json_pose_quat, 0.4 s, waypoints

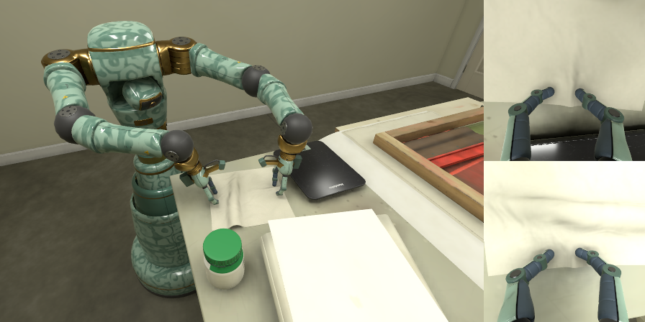R 474 136 862, 7 38 -92, 99 -17 0, 22, tips 0 -16 96, 0 17 96. L 503 289 862, -3 -21 -98, -99 17 0, 22, tips 0 17 96, 0 -16 96. Camera 949 43 1332, -75 26 -60, 35 94 -2
{"right": {"position": [0.474, 0.136, 0.862], "rotation": [0.127, -0.750, -0.631, -0.150], "gripper": 0.022, "thumb": [0.000, -0.016, 0.096], "index": [0.000, 0.017, 0.096]}, "left": {"position": [0.503, 0.289, 0.862], "rotation": [0.080, 0.640, -0.761, 0.070], "gripper": 0.022, "thumb": [0.000, 0.017, 0.096], "index": [0.000, -0.016, 0.096]}}

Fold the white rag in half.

{"right": {"position": [0.474, 0.135, 0.855], "rotation": [0.125, -0.752, -0.631, -0.146], "gripper": 0.024, "thumb": [0.000, -0.017, 0.097], "index": [0.000, 0.015, 0.097]}, "left": {"position": [0.503, 0.291, 0.855], "rotation": [0.078, 0.640, -0.761, 0.068], "gripper": 0.000, "thumb": [0.000, 0.005, 0.094], "index": [0.000, -0.001, 0.092]}}
